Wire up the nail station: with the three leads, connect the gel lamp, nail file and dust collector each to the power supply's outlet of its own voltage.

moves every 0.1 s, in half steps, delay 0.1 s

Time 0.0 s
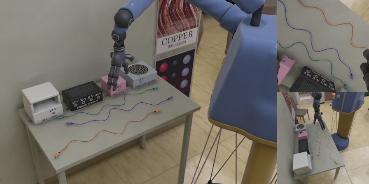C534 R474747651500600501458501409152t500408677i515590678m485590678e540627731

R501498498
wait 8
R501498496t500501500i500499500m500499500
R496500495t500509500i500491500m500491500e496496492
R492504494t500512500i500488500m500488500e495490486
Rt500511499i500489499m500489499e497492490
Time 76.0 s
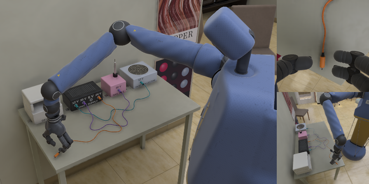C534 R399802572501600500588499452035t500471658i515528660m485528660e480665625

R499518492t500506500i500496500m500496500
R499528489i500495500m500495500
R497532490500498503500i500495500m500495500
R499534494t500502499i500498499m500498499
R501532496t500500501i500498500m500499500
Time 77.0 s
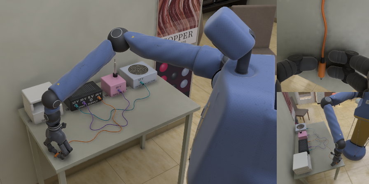C534 R398813570500600500588500453017t500479657i515519658m485518658e478673622

Rt500503501
Rt500504500i500496500m500495500
Rt500504500i500496500m500495500
Ri500496501
Rt500498501i500496501m500501501
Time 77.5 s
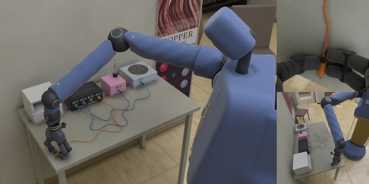C534 R398813570500600500588500453009t500483658i515515659m485514659e478673622

Ri500496501
Ri500496501
Ri500496501
Ri500496501
Ri500496501
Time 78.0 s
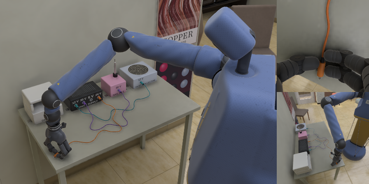C534 R398813570500600500588500453007t500482658i515510659m485514659e478673622

Ri500499501
Rt500506498i500497499m500496499
Rt500512495i500493496m500492496
Rt500516492i500489494m500488494
Ri500488494m500488494
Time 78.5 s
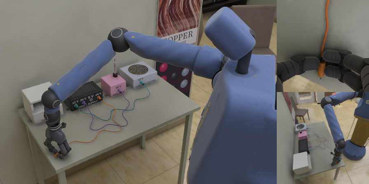C534 R398813570500600500588500453004t500484658i515509659m485513659e478673622

hold
hold
R502484504
R501462511500502500500e506476512
R498436526500520500500i500489494m500489495e513468520
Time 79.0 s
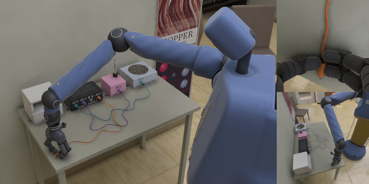C534 R398813570500600500588500453003t500485658i515508659m485512659e478673623

R498426539500540500500t500510495i500491496m500491497e520472530
R498438552500560500500t500511494i500490495m500491496e521486534
R495458559498570499500t500513493i500489494m500489494
R491480567498576499500t500515492i500487493m500488493
R492496569500576497500t500515491m500487493
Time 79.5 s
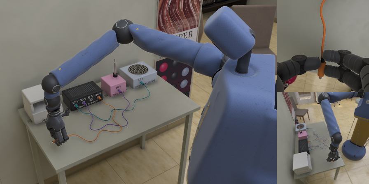C534 R397798581499600500563500423003t500485658i515508660m485512660e484666631

R491500571501578498500
R493502571501578498500t500515491i500486492
R493502571502576501500
R493502571502576501500e513526520
R493504571500576500500e513524515
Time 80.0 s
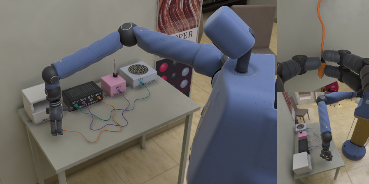C534 R395798600500600500499500400002t500486658i515508660m485512660e490674639

R491504571500576500500
R488506571500576500500e506516505
R483508568500574500500e496510495
R473508570502562501500e488516486
R468512571502548501500e480528477
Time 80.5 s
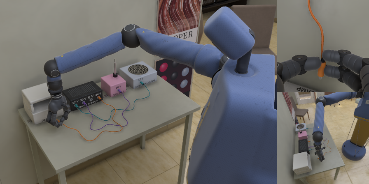C534 R392801619500600499435499424002t500486658i515508660m485512660e492678643

R468514561502526501500
R474510543502510501500
R487504520
Rt500514492i500488493m500488494
R503496500t500511494i500490495m500490495
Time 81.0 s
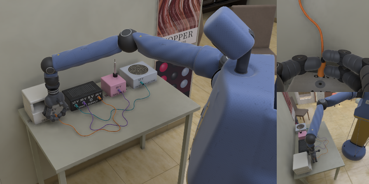C534 R385804633500600500420500440002t500486658i515508660m485512660e489682638

hold
hold
R498498499500498500500
R496498502
R496496505500498500500
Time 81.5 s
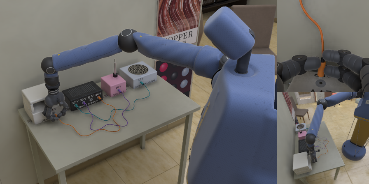C534 R385804634500600500420500440002t500485659i515508661m485512660e489682638

R495496506500498500500
R495496506
R495496506
R494496508
R495496506
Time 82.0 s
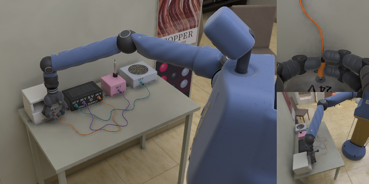C534 R383804636500600500421500439002t500485659i515508661m485512660e488682636

R494496508t500512493i500489494
R494496511500500500500t500514492i500488493m500488494
R493496512t500516491i500486492m500487493
R493496512t500516490m500487492
R494496511
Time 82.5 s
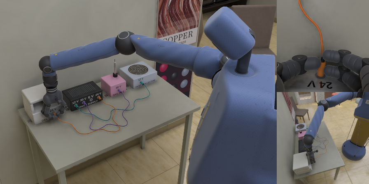C534 R382804638500600499421500439002t500486659i515508661m485512660e486683634

R494496511
R495496509t500514492i500488493m500488494
R499496504t500511493i500489494m500490495
R502496501t500509495i500491495m500492496
R504496498
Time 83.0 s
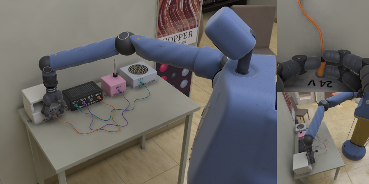C534 R382804638500600499421500439002t500485659i515508661m485512661e486683634

R505496496
hold
hold
R502496497t500510494m500491495
R501498498t500506496i500497496m500495496
Rt500499499i500506499m500503499
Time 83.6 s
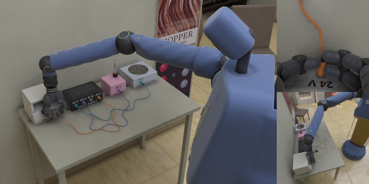C534 R382804638500600499421500439003t500485659i515508661m485512661e486683635

Rt500494500i500511499m500507499
Rt500493501i500510500m500507500
hold
Rt500498500m500502500
hold
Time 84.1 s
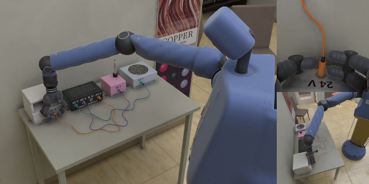C534 R382805638500600499421500439018t500479659i515519660m485519660e486683634

R502492497t500498500i500503500m500503500
R505478494t500489500i500511500m500511500
R510460487
R521440473
R531428456500502500500e516454522
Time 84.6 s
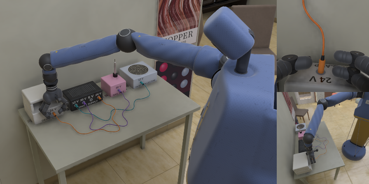C534 R383799636500600500421500439038t500469659i515529660m485529660e487681636

R540422442500504500500e520434526
R547426430500506500500e518434522
R549440430500506497500e516440515
R545444436500506497500e512448507
R536462450500504497500e511474506
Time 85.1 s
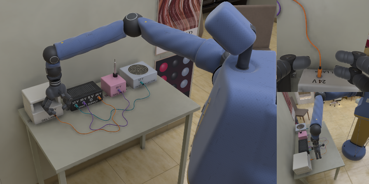C534 R393782621499600501418500442041t500467659i515531660m485531660e494664645

R525466464498502499500e506482502
R513480480e500494500
Re497506498
hold
hold
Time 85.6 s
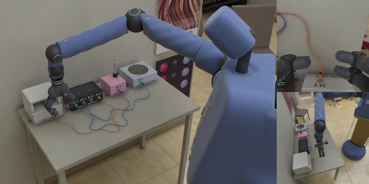C534 R397777615500600500418500443041t500467659i515531660m485531660e497658647

hold
hold
R502496497
hold
hold
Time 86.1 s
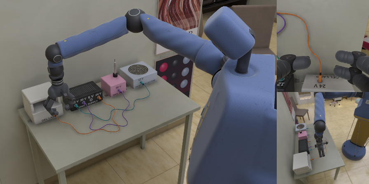C534 R397777615500600500418500443041t500467659i515531660m485531660e497658647

hold
hold
hold
hold
hold
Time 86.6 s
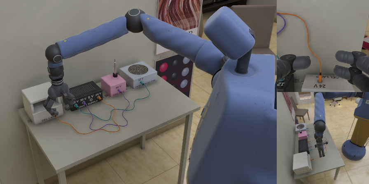C534 R397777615500600500418500443041t500467659i515531660m485531660e497658647

done
